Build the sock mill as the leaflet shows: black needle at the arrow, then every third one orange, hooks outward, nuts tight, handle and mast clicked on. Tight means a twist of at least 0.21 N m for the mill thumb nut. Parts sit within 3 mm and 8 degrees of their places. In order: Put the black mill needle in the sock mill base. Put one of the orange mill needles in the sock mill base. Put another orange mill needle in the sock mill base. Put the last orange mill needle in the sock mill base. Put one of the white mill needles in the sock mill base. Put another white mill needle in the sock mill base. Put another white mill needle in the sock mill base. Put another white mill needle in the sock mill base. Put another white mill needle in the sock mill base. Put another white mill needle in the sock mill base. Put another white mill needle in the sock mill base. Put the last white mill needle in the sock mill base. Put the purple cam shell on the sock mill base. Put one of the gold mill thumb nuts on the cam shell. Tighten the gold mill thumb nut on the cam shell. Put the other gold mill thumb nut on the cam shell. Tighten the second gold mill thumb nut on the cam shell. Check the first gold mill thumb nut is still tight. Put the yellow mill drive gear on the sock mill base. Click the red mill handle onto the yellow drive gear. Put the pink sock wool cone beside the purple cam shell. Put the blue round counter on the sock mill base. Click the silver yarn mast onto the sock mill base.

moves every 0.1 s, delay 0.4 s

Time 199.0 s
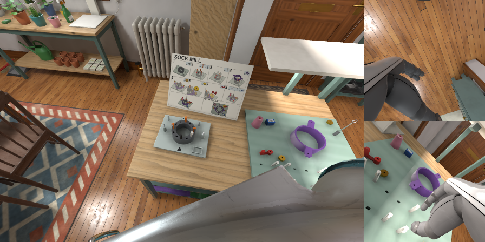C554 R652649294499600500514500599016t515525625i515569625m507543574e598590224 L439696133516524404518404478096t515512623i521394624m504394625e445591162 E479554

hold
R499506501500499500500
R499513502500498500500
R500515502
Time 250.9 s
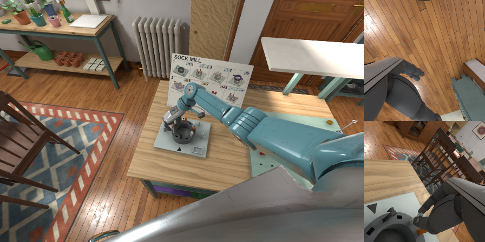C554 R490658357498600498405498470001t516536624i516558625m507545563e549589312 L439696133516524404518404478096t515512623i521394624m504394625e445591162 E479554

Rt500495500i499504500m500500501
R500500500t499493500i499507500m500500502
Ri499507500m500499507
Rt500496500m500497506
Rt500498500m499499507
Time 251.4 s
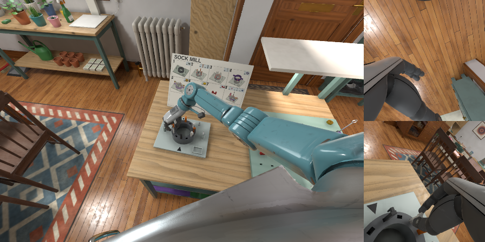C554 R490658357498600498405498470005t516533624i516560626m507545563e549589312 L439696133516524404518404479096t515512623i521394624m504394625e445591162 E479554

Rm499501504
Rm499501504
Rm500500502
Rm500500502
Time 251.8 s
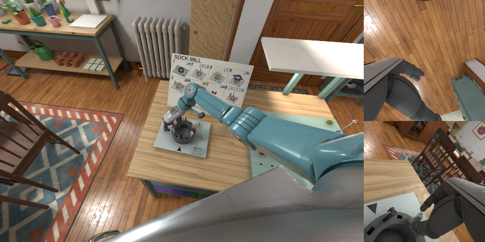C554 R490658357498600498405498470014t515527624i515568626m507544568e549589312 L439696133516524404518404478096t515512623i521394624m504394625e445591162 E479554

hold
Rm500500501
R500499500
R500491500
R501482500
R506476500
